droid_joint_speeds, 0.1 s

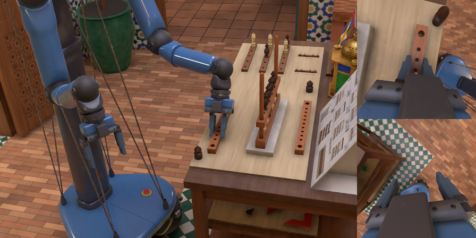R joints 23 -4 127 0 -106 0, 417 -358 968, 27 -11 -96, -39 -92 0, 94. L joints -12 21 74 26 -80 -62, 588 5 878, 15 -48 -86, -96 -29 -1, 28. Torso joints 741. Base. Camera 1334 -1190 1890, -50 66 -55, 83 56 -8

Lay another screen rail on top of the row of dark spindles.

[0.00, 0.00, 0.01, 0.00, 0.00, 0.00, 0.00, 0.01, -0.03, 0.32, -0.02, -0.26, 0.12, 0.81, 0.000, 0.000, 0.000, 0.00]
